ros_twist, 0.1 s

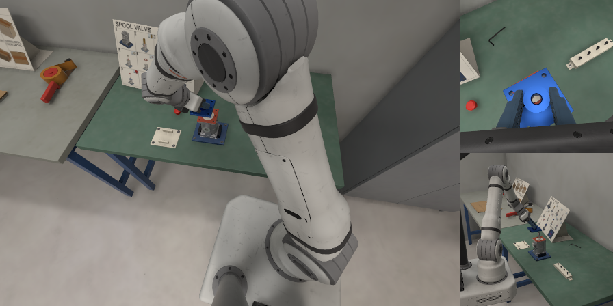R 426 402 239, 58 -22 -78, -34 -94 2, 36. Camera -14 168 767, 45 13 -88, 28 -96 0

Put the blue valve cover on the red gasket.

twist: {linear: {x: -0.083, y: 0.048, z: -0.035}, angular: {x: 0.01, y: -0.01, z: 0.08}}
gripper: {position: 0.000}
